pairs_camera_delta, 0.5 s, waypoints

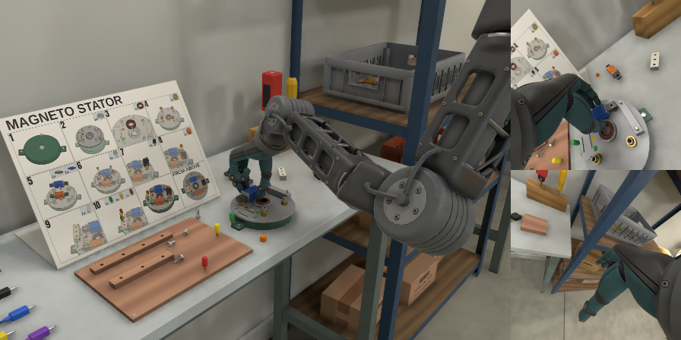R 539 -108 1125, 0 91 41, -28 -39 88, 96, tips 15 -12 123, 21 106 124, 4 106 125, -13 107 122. L -8 41 1073, -2 91 42, 73 30 -61, 33, tips 15 -23 124, 23 -71 125, 7 -71 125, -10 -40 65. Base. Camera 529, 1 -91 -41

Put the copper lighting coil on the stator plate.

L: position x=-4 y=-37 z=+2 rotation rx=+0.0 ry=+9.6 rz=+4.4 grip=+1 thumb thumb_x=+0 thumb_y=+0 thumb_z=+0 index index_x=+0 index_y=+0 index_z=+0 middle middle_x=+0 middle_y=+0 middle_z=+0 ring ring_x=+0 ring_y=+0 ring_z=+1
